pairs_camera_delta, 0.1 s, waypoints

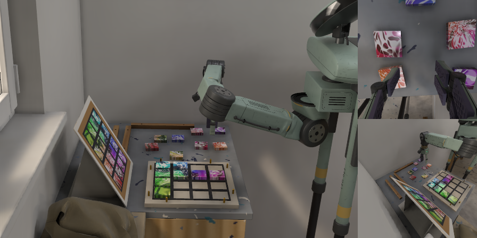R 134 34 2031, -2 92 38, 4 -38 92, 58. Base. Camera 847, 3 -93 -37

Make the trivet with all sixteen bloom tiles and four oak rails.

position x=+32 y=-24 z=+85 rotation rx=-0.1 ry=+0.1 rz=+0.5 | base forward=+0 left=-1 turn_left=+0.0
